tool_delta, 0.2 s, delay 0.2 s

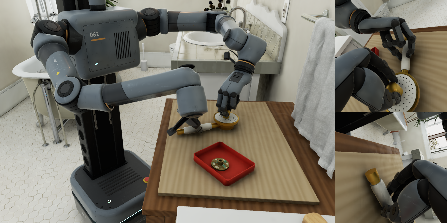R 89 457 752, 45 84 31, -41 -12 91, 15, tips 17 26 123, 25 59 125, 6 55 124, -14 43 56. L 194 417 784, 0 100 -1, 66 0 76, 16, tips 17 -30 123, 25 -62 125, 6 -63 124, -13 -42 57. Camera 490, 0 47 88, 100 1 0

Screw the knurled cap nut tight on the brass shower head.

R501499500500500500485t502529490i499484493m500487493r500500500 L499501501500501597485t502484495i499510497m500506498r500499499
